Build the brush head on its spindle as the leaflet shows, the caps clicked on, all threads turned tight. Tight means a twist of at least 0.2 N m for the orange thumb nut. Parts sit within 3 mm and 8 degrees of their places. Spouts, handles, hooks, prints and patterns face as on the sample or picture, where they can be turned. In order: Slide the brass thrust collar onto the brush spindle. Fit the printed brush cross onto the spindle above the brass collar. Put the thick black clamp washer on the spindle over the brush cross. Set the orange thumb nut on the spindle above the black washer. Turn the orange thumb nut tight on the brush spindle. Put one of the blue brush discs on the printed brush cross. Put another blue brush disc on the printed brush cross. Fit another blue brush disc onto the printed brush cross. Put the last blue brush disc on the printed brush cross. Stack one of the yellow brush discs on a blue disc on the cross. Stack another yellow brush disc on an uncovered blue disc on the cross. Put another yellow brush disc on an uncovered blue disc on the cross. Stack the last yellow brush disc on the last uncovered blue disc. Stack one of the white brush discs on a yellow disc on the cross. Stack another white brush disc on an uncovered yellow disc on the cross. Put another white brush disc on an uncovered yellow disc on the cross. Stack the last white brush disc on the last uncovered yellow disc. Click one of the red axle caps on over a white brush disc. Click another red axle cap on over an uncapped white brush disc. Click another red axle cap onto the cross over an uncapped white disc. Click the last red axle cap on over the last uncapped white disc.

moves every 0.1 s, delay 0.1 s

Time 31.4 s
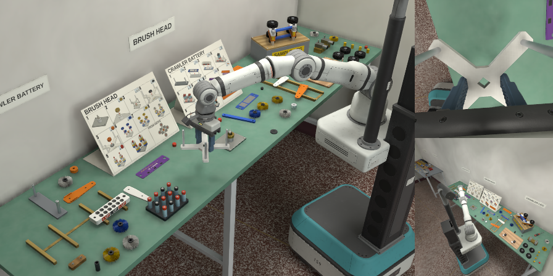C535 R496779633500600500428500570051e582713668

R519490536500517500500
R521497541500518499500
R523498546500518499500
R524499549500518500500
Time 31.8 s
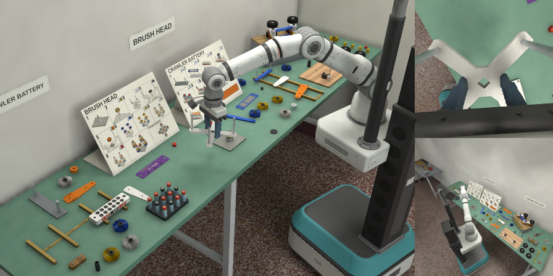C535 R504774648500600500445500584051e590695677

R524499548500518500500
R521500541500519500500
R516501533501518499500
R514506529501515499500
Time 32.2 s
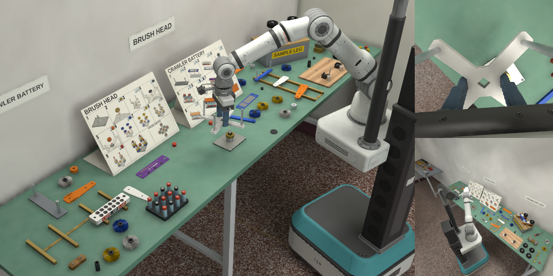C535 R514774667499600499469501595051e598682687

R514513530500512500500
R514525528500507500500
R512535522
R507538513
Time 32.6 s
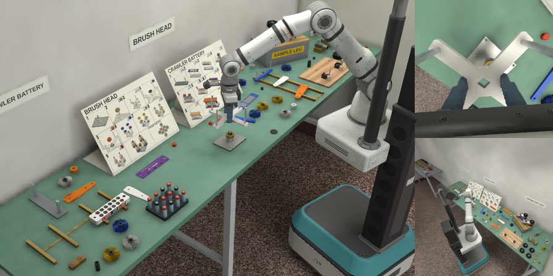C535 R520780679500600499486500599051e601679692

R503532506
R501517501
R500506499
hold
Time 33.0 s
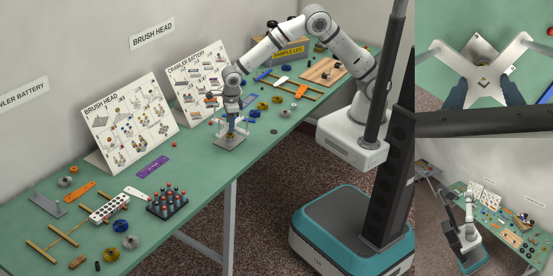C535 R522793682500600500486500599051e597682693

R500499500
R500500500
R500506500
R499512500
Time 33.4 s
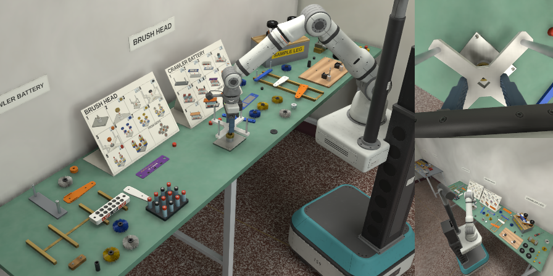C535 R522793682500600500486500599051e597682693

R499515500500501500500
R500512500
R501509500
R500507500
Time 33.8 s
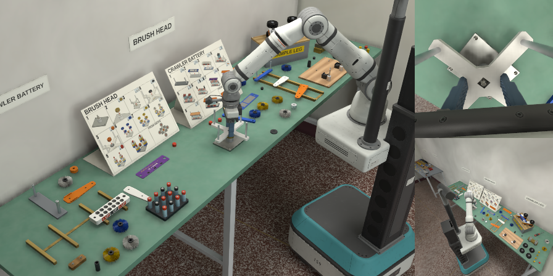C535 R521799682500600500487500599051e594685692

hold
R500502500
R500500500
hold
R500500500500500500512
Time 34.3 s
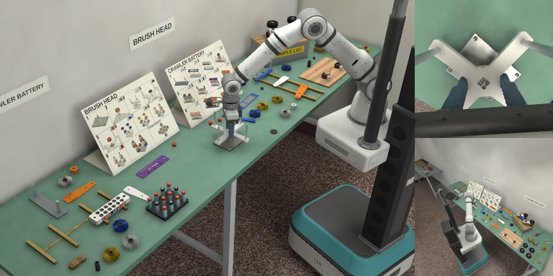C535 R521800682500600500487500599051e594686692

hold
hold
hold
R500497500
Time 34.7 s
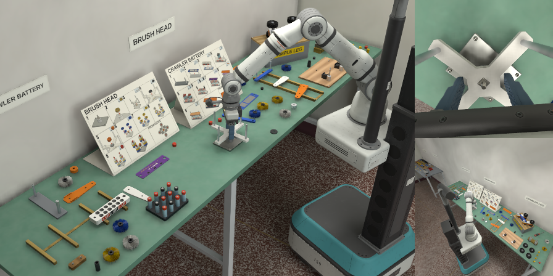C535 R521800682500600500487500599063e594686692

R500483500
R500467500
R500452500
R501445500
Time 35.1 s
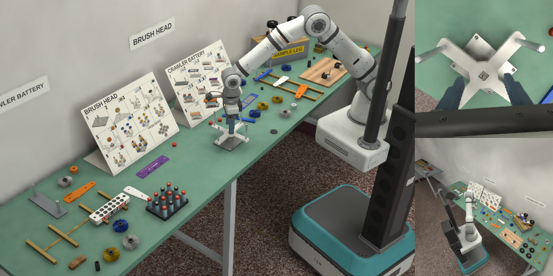C535 R521792682500600500487500599063e596683693

R507443502
R516448505500500500485
R532464510500501500500
R545482514500502500500
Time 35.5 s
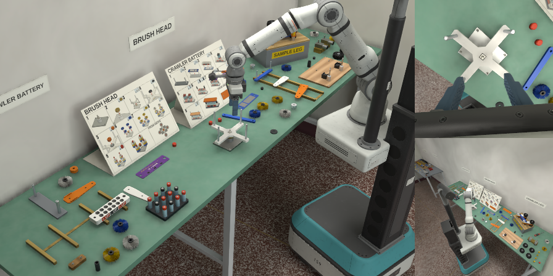C535 R526770683500600500487500599061e607674694

R553500517500503500500
R554510518500504499500
R554515517500503499500
R554515517500503500500
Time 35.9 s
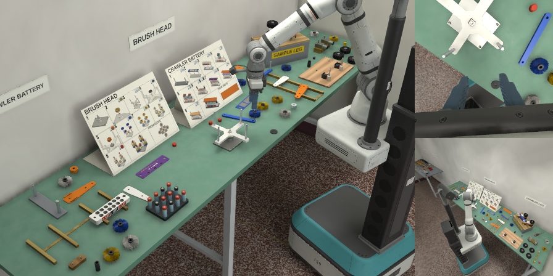C535 R547771690500600500492500600048e623663698

R554515517500503500500
R552514517500503499500
R544512514500502499500
R535509510
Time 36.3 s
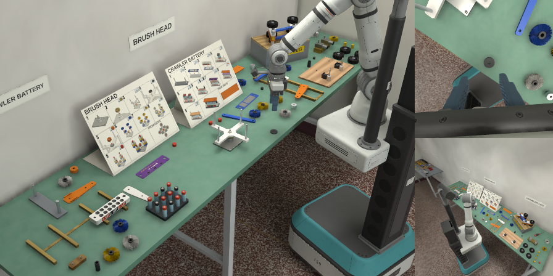C535 R569777696500600499496500600048e637658701

R520506506500501500500
hold
hold
hold
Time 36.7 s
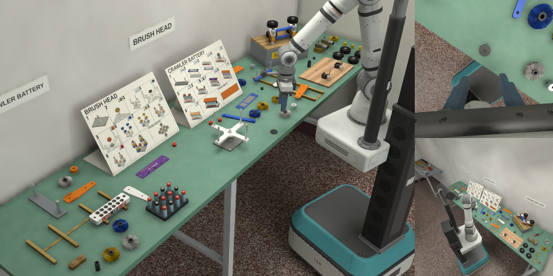C535 R576779698499600499497501600048e642656702

R499500500501494500500
R497501500501488500500
R496502500500483500500
R495503501500481500500
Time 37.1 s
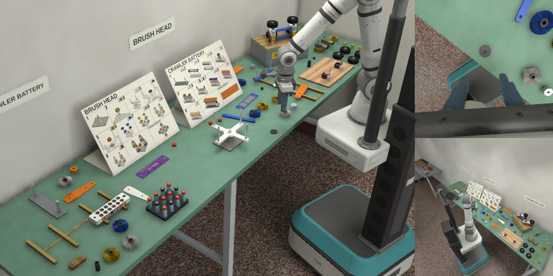C535 R575779698500600500486500599048e642656701

R496504501500480500500
R496504500500480500500
R496504500500480500500
R496504501500480500500
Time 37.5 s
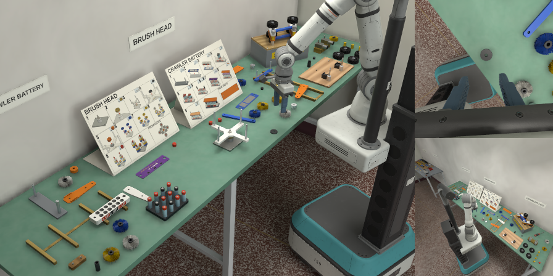C535 R573781698500600500459500591048e639657701

R496504501500480500500
R497505500500480500500
R497505500500480500500
R497505500500480500500
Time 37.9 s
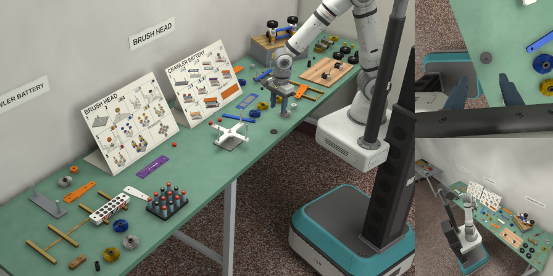C535 R572783699500600500435500576048e636658701

R497504501500480500500
R497504500500480500500
R497505500500480500500
R498507500500480500500
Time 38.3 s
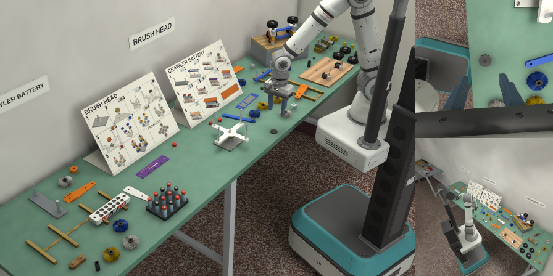C535 R571785699500600500416500554048e634659701

R498516501500484500500
R497526501500489500500
R498533500
R499532500
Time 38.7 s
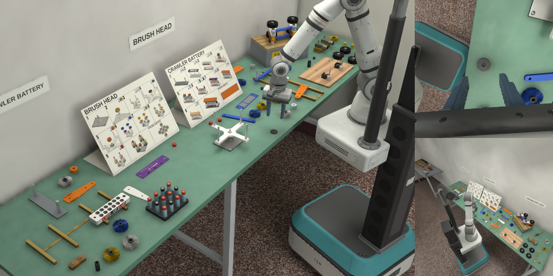C535 R569793699500600500407500536048e628661701

R501520500
hold
R500500500
hold
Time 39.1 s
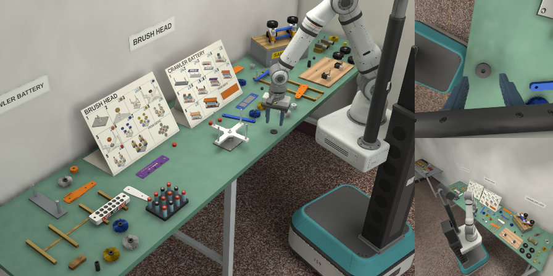C535 R569799699500600500407500536048e621664701

R500502500
R501509500
R501517500
R501521500
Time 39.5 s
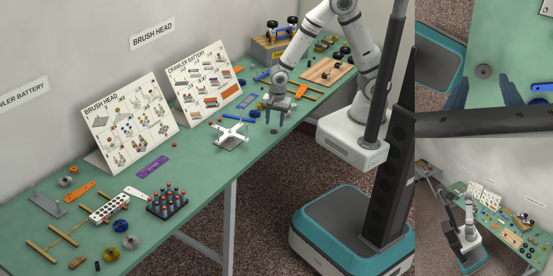C535 R570802699500600500407500536048e620665701

R501519500
R501516499
R500513499
R499507500
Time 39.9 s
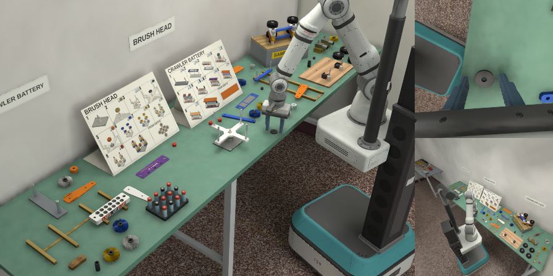C535 R570810699500600500407500536048e613669701

hold
hold
R500500500500500500479
hold
hold
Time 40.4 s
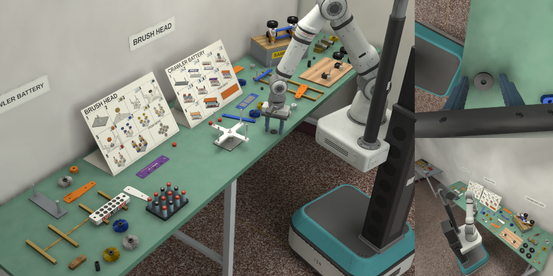C535 R570811699500600500407500536048e611670701

hold
hold
hold
hold
R500500500500500500496
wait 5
R500484500
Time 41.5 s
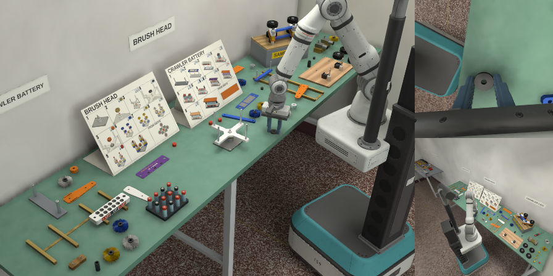C535 R570811699500600500407500536030e611670701

R500467500
R501452500
R499448500
R494446498
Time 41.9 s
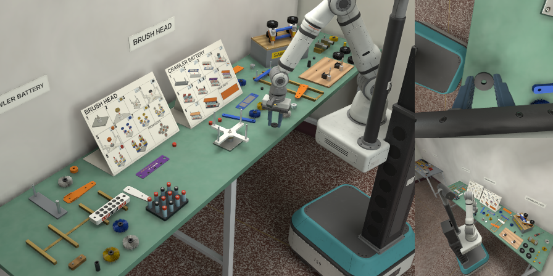C535 R570799699500600500407500536030e621664701

R487448495
R478459491500505500500
R469472488500510500500
R462485486500515500500
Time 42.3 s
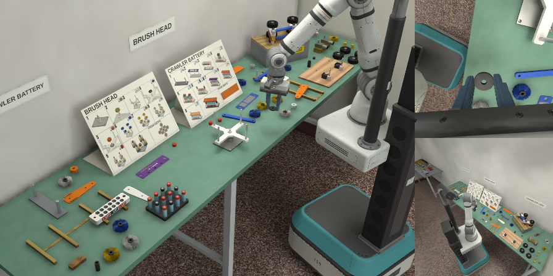C535 R565779697500600500407500538030e633659701

R458493485500518500500
R453498483500519500500
R450500482500519500500
R455501483500519500500
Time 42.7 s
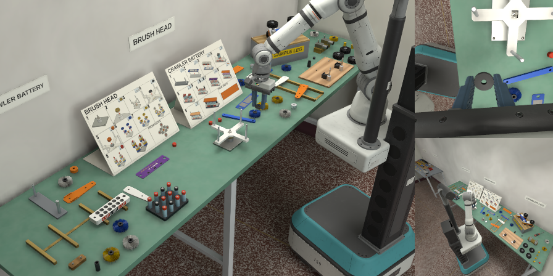C535 R548774691500600500419500558030e623663698

R463503486500518501500
R468506488500516501500
R469513489499513501500
R471526490499508500500
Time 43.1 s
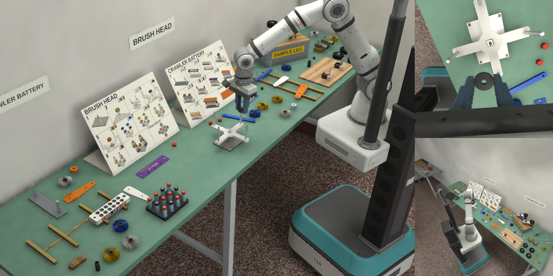C535 R532775685500600500436500577030e610671695

R476536491
R485538494
R494532497
R500519500
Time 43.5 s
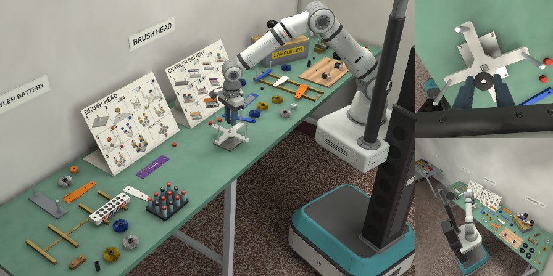C535 R522788682501600500442501581030e599681693

hold
R500500500
hold
hold
